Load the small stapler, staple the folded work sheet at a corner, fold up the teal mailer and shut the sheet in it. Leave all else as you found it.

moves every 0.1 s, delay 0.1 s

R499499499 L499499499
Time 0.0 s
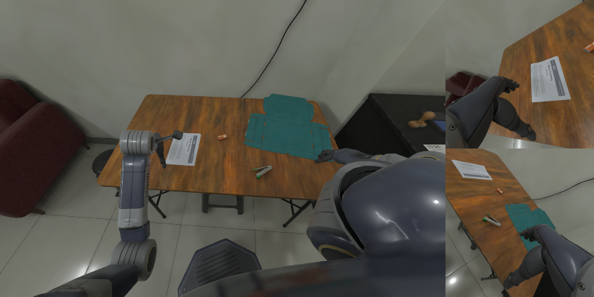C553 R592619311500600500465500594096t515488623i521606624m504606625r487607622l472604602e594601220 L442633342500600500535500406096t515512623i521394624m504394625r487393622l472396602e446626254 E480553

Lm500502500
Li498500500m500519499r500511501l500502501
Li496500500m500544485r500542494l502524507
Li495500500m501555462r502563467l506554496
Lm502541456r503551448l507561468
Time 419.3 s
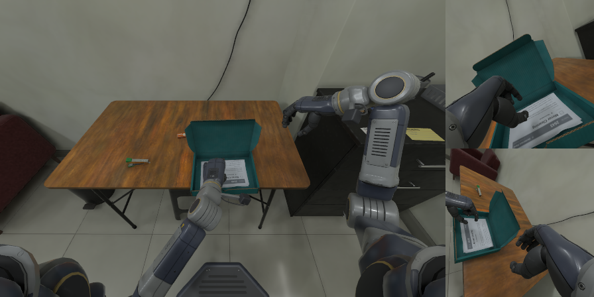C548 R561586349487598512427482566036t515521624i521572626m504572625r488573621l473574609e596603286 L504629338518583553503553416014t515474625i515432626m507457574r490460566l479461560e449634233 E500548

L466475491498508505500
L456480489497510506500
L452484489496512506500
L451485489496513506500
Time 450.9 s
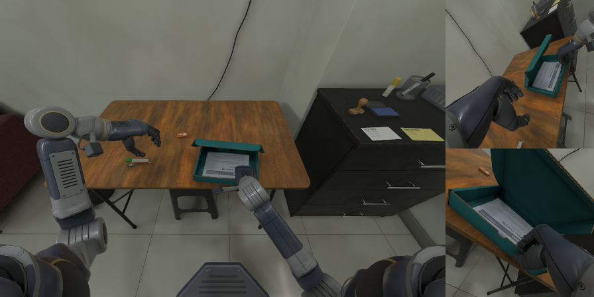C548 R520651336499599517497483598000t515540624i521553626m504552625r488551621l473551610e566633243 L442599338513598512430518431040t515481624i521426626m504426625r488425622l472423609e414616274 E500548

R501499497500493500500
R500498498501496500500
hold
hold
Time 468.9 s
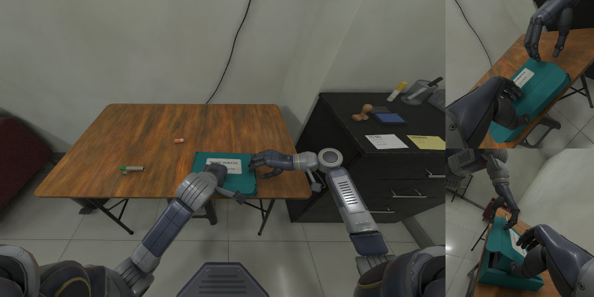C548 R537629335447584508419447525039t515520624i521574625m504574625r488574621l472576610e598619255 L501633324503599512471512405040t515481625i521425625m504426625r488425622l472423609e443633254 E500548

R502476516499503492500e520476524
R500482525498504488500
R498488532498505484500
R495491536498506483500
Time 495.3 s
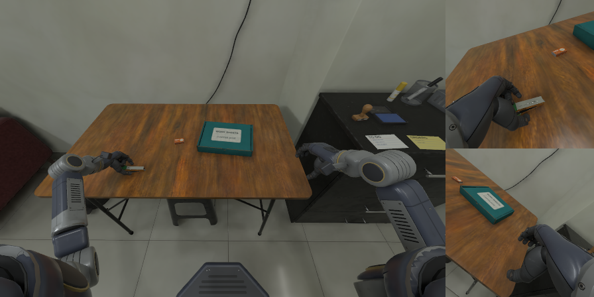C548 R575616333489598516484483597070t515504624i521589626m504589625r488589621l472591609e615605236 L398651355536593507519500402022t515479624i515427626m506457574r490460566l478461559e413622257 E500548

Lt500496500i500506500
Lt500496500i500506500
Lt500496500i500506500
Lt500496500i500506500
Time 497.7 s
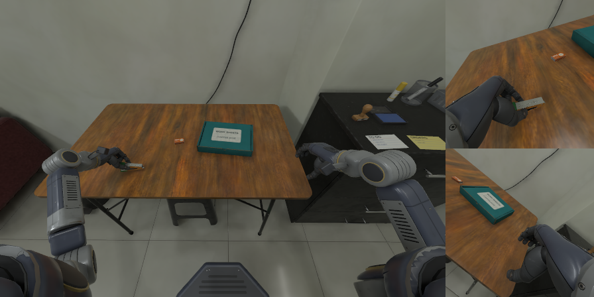C548 R575616333489598515484483597070t515504624i521589626m504589625r488589621l472591609e615605236 L400641355536593507519500402005t515469624i516442626m506456564r490459557l478459552e412621258 E500548

L542483499500499499500e509506497
L550494499500498499500r500499499e518511496
L554500499500498500500e521512495
L554501498500497500500e520511496
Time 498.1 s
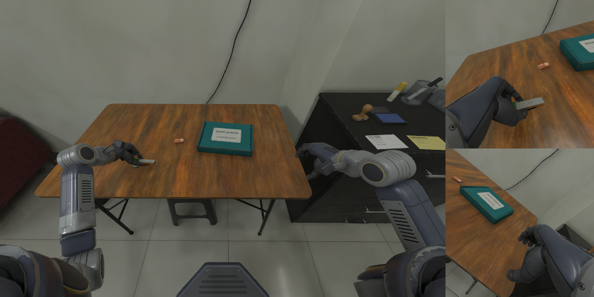C548 R575616333489598515484483597070t515504624i521589626m504589625r488589621l472591609e615605236 L420637355536593508521500402005t515469624i516442626m506455563r490458556l478459551e418625256 E500548

L554500498
L554500499500498499500
L554500499500498500500
L554500498500498500500
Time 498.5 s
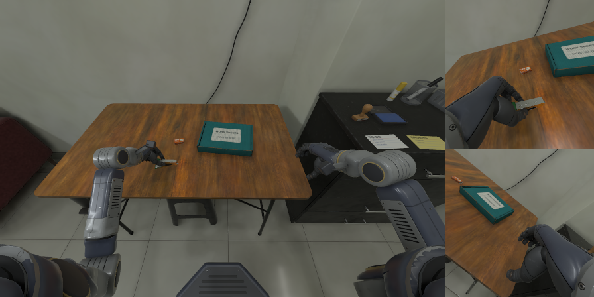C548 R575616333489598515484483597070t515504624i521589626m504589625r488589621l472591609e615605236 L445638355536593509525500403005t515469624i516442626m506455563r490458556l478459551e427629256 E500548

L554500498500498500500
L553500498500498500500
L553501498500498499500e506498512
L553500499501498499500e505497516
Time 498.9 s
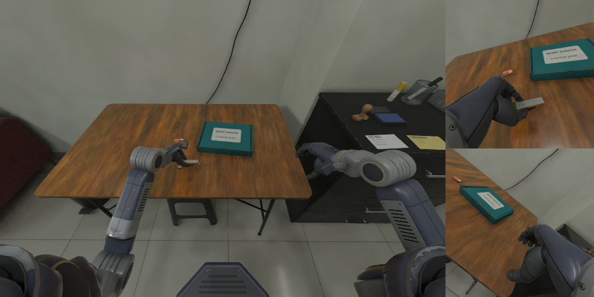C548 R575616333488598515484483597070t515504624i521589626m504589625r488589621l472591609e614605236 L469638354536593510528500404005t515469624i516442626m506455563r490458556l478459551e431629260 E500548

L552500499501498500500e507496520
L551502498500498500500e509494522
L539510498500498499500e509497514
L523519499
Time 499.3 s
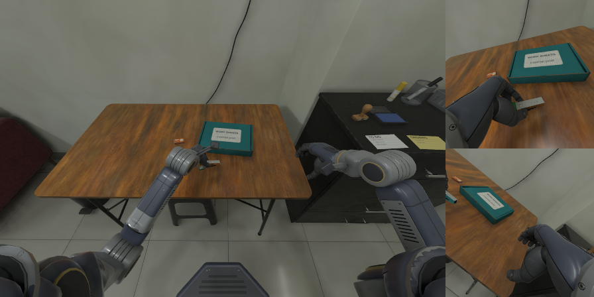C548 R575616333488598515484483597070t515504624i521589626m504589625r488589621l472591609e614605236 L490640354535593512531500405005t515469624i516442626m506455563r490458556l478459551e434628267 E500548

L510523499
L502522499
L499517499
L499510499
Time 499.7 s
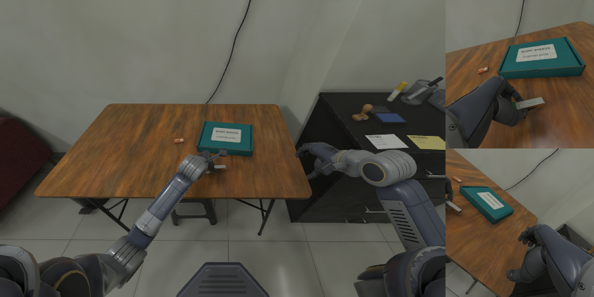C548 R575615333488598516484483597070t515504624i521589626m504589625r488589621l472591609e615605236 L493649354536593512531500405005t515469624i516442626m506455563r490458556l478459551e437629264 E500548

L499505499
hold
hold
Lt502492498i502510497
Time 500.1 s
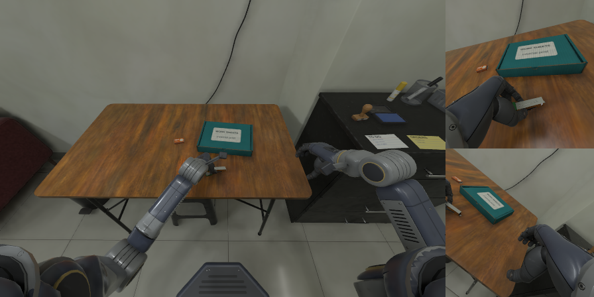C548 R575616333488598516484483597070t515504624i521589626m504589625r488589621l472591609e614605236 L493651354536593512531500405005t515469624i516442626m506455563r490458556l478459551e437629263 E500548

Lt501497499i501504499
Lt500501500i500499500
Lt499502500i499498500
Lt500503500i499496500
Lt500504500i499496500
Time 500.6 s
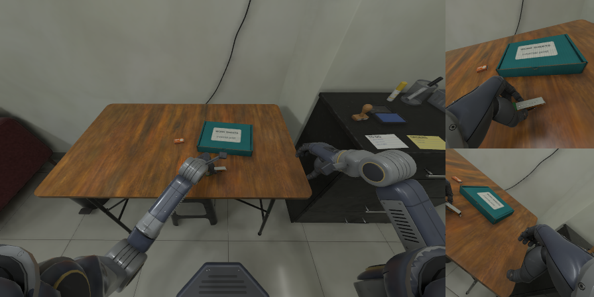C548 R575616333488598515484483597070t515504624i521589626m504589625r488589621l472591609e615605236 L493651354536593512531500405008t515471624i516441626m506455563r490458556l478459551e437629263 E500548

Lt500510500i499487499m500499503r500502503l500501503
Lt500511500i500485499m500500505r500502506
Lt500506500i500489499m500503506r500501505
Lt500502500i500495500m500502506r500500503l501502503
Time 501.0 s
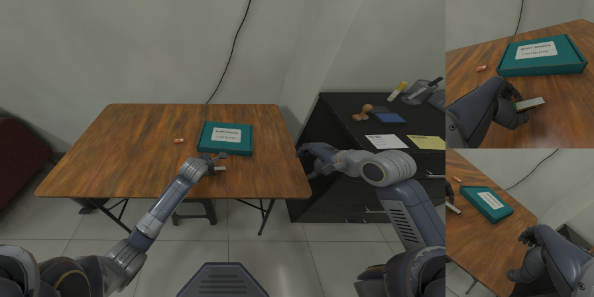C548 R575615333488598515484483597070t515504624i521589626m504589625r488589621l472591609e615605236 L493651354536593512531500405022t515480624i515430625m506455566r490459559l478460554e437629263 E500548

Lm500500505r500500502l501502503
Lm500499504r500500502l501501503
Lr500500502
Lm500500502r500500502l500500502
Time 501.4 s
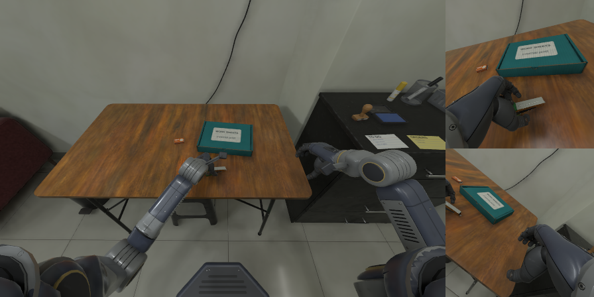C548 R575615333488598516484483597070t515504624i521589626m504589625r488589621l472591609e614605236 L493651354536593512531500405026t515482624i515424625m506456573r490459563l479461557e437629263 E500548

Lr500500502
Lr500500502
Lm500500501l500499501
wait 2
Lm499500501
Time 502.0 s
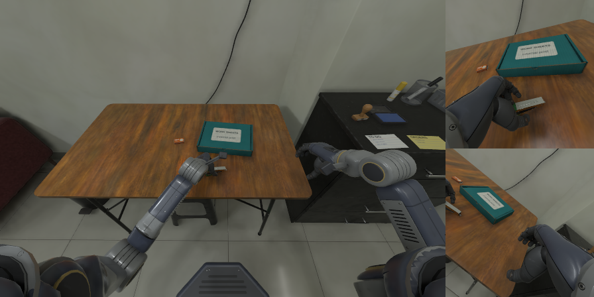C548 R575616333488598516484483597070t515504624i521589626m504589625r488589621l472591609e614605236 L493651354536593512531500405026t515482624i515424625m506457574r490460566l478461560e437629263 E500548

hold
L498500499
hold
L499500499500499500500
hold
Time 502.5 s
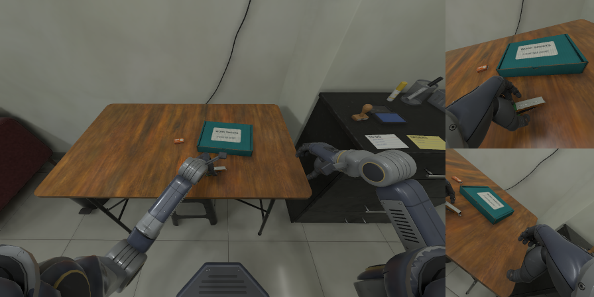C548 R575615333488598516484483597070t515504624i521589626m504589625r488589621l472591609e614605236 L493651354536593512532500405026t515482624i515424625m506457575r490460566l478461560e437630263 E500548

L499499500500500500500
L499498500m501500500
L499486499
L500471499
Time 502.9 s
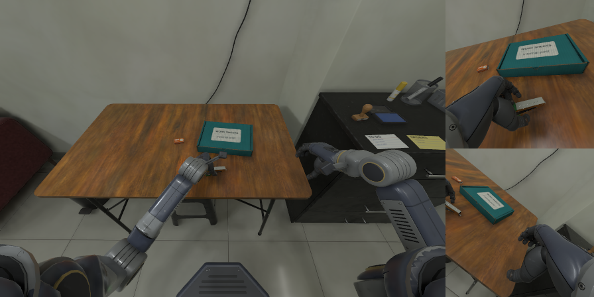C548 R575616333488598515484483597070t515504624i521589626m504589625r488589621l472591609e615605236 L492648354536593512532500405026t515482624i515424625m506457575r490460566l478461560e437629264 E500548

L500465499
L500468499e495490520
L499480499
L499493499
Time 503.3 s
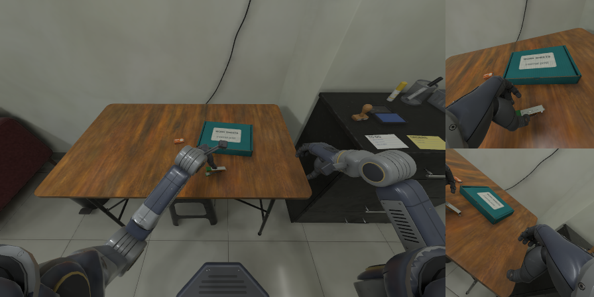C548 R575616333488598516484483597070t515504624i521589626m504589625r488589621l472591609e614605236 L493636354535593512532500405026t515482624i515424625m507457575r490460566l478461560e435627270 E500548

hold
hold
L498484499t500504500i500497500
L494469498500501500500t500512500i500488500
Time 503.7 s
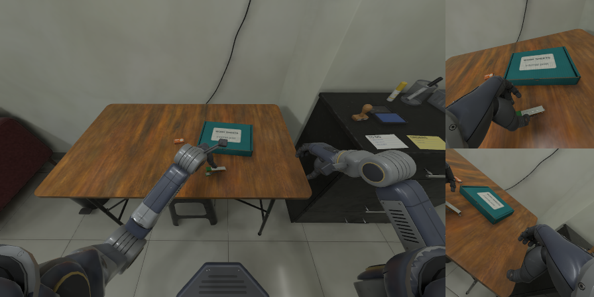C548 R575616333488598515485483597070t515504624i521589626m504589625r488589621l472591609e614605236 L492633354536593512532500405027t515482624i515424625m507457575r490460566l478461560e435625273 E500548

L480470494502506499500t500513500i500487500
L463477490503510498500t500510500
L452485488503512497500e482507473
L448490487503514496500
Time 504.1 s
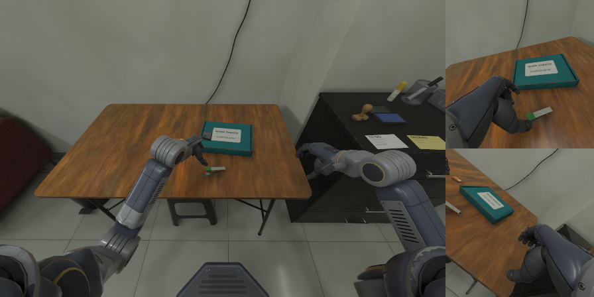C548 R575616333488598516484483597070t515504624i521589626m504589625r488589621l472591609e614605236 L478623350539591510519503402046t515495624i515411625m507457575r490460566l478461560e429626268 E500548

L448492487504515496500
L448493487504514497500
L448493487503514497500
L448493487503515497500
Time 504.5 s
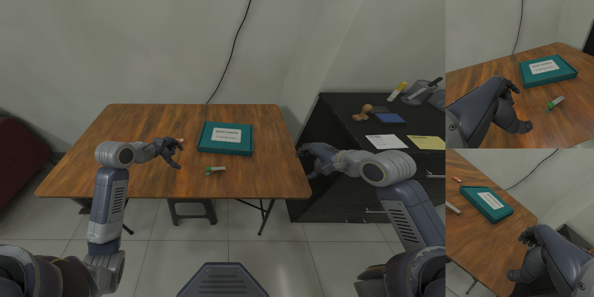C548 R575616333488598516484483597070t515504624i521589626m504589625r488589621l472591609e615605236 L459620345546589507501507400047t515496624i515411625m507457575r490460566l478461560e426628259 E500548

L449493487504515497500
L451493487504514497500e477490497
L458493489503512497500
L467494491502509498500
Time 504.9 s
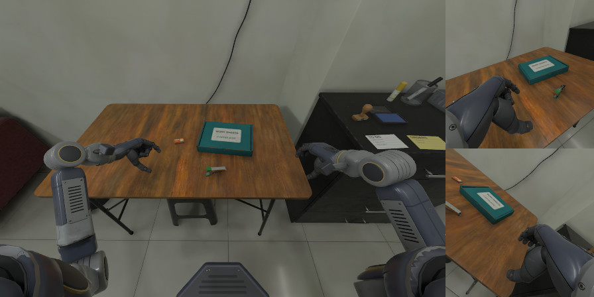C548 R575616333488598516484483597070t515504624i521589626m504589625r488589621l472591609e615605236 L435616340551586501479514403047t515496624i515411625m507457575r490460566l478461560e416624256 E500548

L482497495501505499500
L495499498
hold
hold
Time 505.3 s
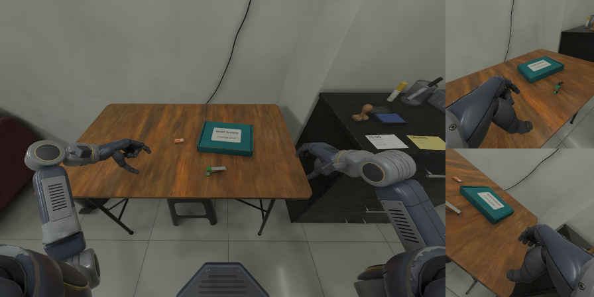C548 R575616333488598515484483597070t515504624i521589626m504589625r488589621l472591609e615605236 L430615338552585500474515405047t515496624i515411625m507457575r490460566l478461560e414623256 E500548

hold
hold
L501500499
hold
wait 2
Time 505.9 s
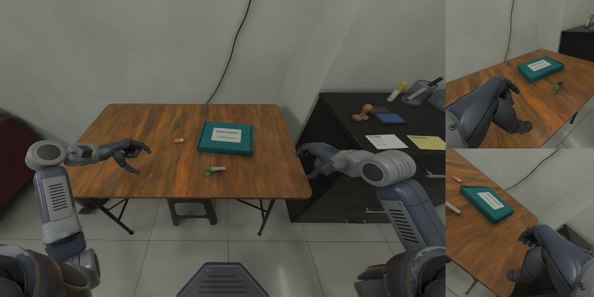C548 R575616333489598516484483597070t515504624i521589626m504589625r488589621l472591609e615605236 L430616338552585500475515404047t515496624i515411625m507457575r490460566l478461560e414623256 E500548

hold
hold
hold
hold
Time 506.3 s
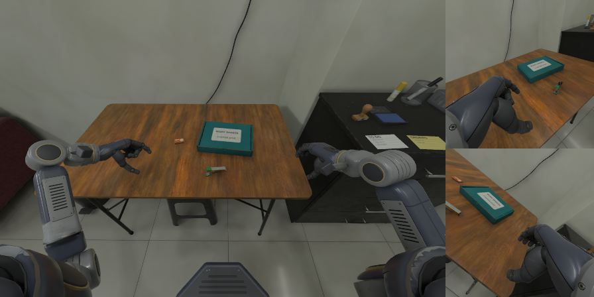C548 R575616333489598516484483597070t515504624i521589626m504589625r488589621l472591609e615605236 L430616338552585500475515404047t515496624i515411625m507457575r490460566l478461560e414623256 E500548

hold
hold
hold
hold
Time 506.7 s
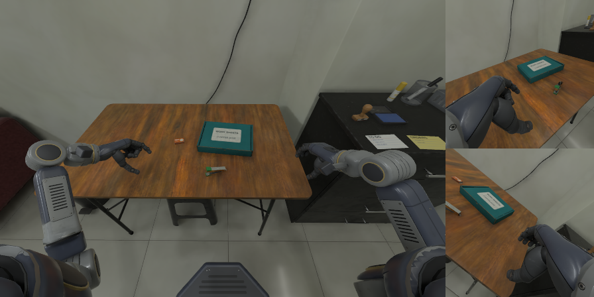C548 R575616333489598516484483597070t515504624i521589626m504589625r488589621l472591609e615605236 L430616338552585500475515404047t515496624i515411625m507457575r490460566l478461560e414623256 E500548

done
